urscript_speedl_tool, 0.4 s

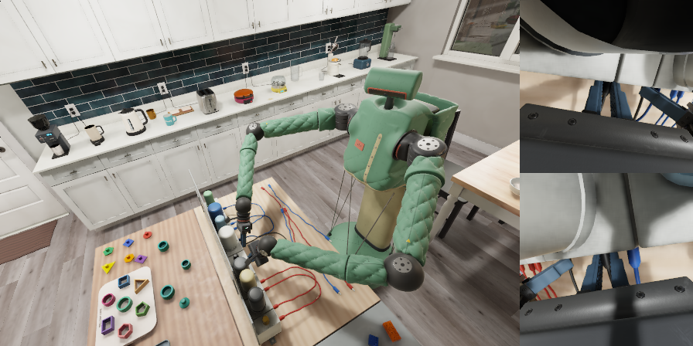R -200 1064 740, -10 84 -54, -39 47 79, 13. L -157 1063 652, -48 84 25, -40 -46 79, 13. Base. Camera 1120, -7 62 78, 99 10 0

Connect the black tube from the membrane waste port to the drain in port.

speedl(in_tool([-0.018, 0.003, -0.002, 0.00, -0.01, 0.00]), a=5) # right
rq_move(254) # right
speedl(in_tool([-0.018, -0.002, -0.002, 0.00, -0.01, 0.00]), a=5) # left
rq_move(255) # left
set_base([0.000, 0.000, 0.000])
